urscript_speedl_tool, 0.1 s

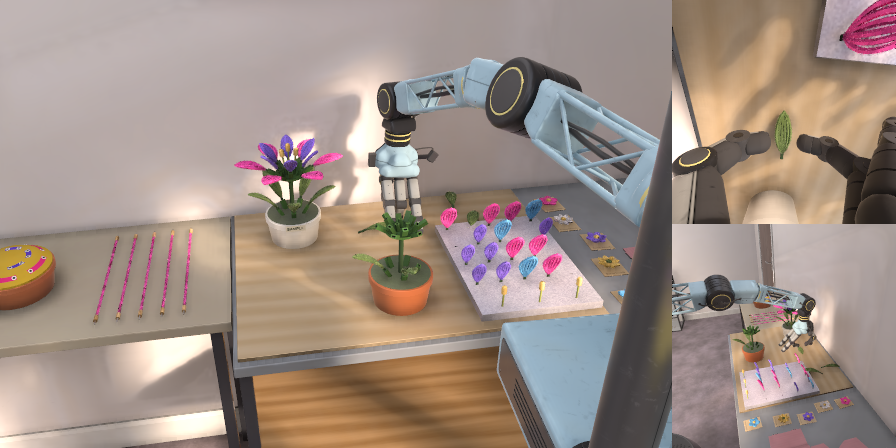R 109 805 1407, -6 100 -5, 18 -4 -98, 31, tips 0 -28 158, 30 124 158, 0 26 160, -30 123 159. Camera 864, -2 51 86, 100 3 0

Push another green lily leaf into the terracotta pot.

speedl(in_tool([0.004, 0.006, 0.043, 0.00, 0.00, 0.00]), a=5)
rq_move(204)
set_thumb([0.000, 0.000, 0.000])
set_index([0.000, 0.000, 0.000])
set_middle([0.000, 0.000, 0.000])
set_ring([0.000, 0.000, 0.000])
